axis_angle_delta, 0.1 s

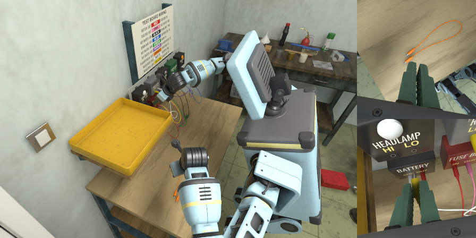R 669 -23 294, 63 1 -78, 3 -100 0, 11. L 352 299 276, 34 -28 -90, -64 -77 0, 4. Base. Camera 143 738 981, 34 -67 -66, -89 -46 1

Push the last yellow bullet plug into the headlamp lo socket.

right position: 0.2 -0.1 0.1; rotation: 0.53 0.73 0.42 0.1; gripper: 0.0
left position: 0.0 0.0 0.0; gripper: 0.7
base: 0.0 0.0 0.0
